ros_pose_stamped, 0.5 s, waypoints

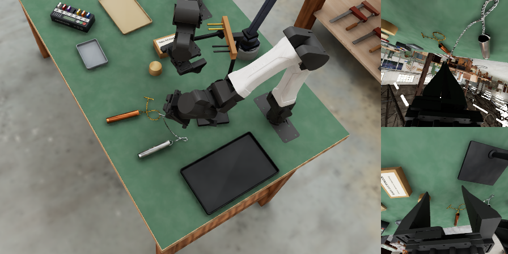R 260 33 108, 3 3 -100, -7 100 2, 75. L 422 173 85, 52 -62 -59, 68 72 -14, 2. Camera 727 698 1155, -29 -38 -88, -87 48 8
right_pose: {position: {x: 0.2596, y: 0.0335, z: 0.1076}, orientation: {x: -0.033, y: 0.999, z: 0.013, w: 0.013}}
right_gripper: {position: 0.0750}
left_pose: {position: {x: 0.4219, y: 0.1725, z: 0.0855}, orientation: {x: 0.302, y: 0.838, z: -0.226, w: 0.393}}
left_gripper: {position: 0.0024}

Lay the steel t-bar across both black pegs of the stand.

left_pose: {position: {x: 0.4719, y: 0.1641, z: 0.2287}, orientation: {x: 0.490, y: 0.672, z: -0.231, w: 0.506}}
left_gripper: {position: 0.0000}
